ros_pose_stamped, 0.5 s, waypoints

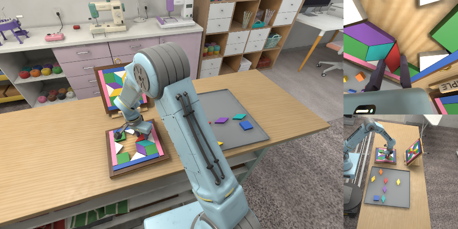R 510 169 904, -8 -8 -99, 67 73 -12, 33. Base. Head -17 45. Camera 18 161 1506, 68 -21 -71, -29 -96 0
pose: {position: {x: 0.5101, y: 0.1685, z: 0.9045}, orientation: {x: -0.360, y: -0.931, z: 0.054, w: 0.022}}
gripper: {position: 0.0334}
base: {forward: 0.0000, left: 0.0000, turn_left: 0.000}
head: {pan: -0.297, tilt: 0.784}

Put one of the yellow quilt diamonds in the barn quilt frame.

pose: {position: {x: 0.5101, y: 0.1686, z: 0.9046}, orientation: {x: -0.363, y: -0.930, z: 0.056, w: 0.021}}
gripper: {position: 0.0484}
base: {forward: 0.0000, left: 0.0004, turn_left: 0.000}
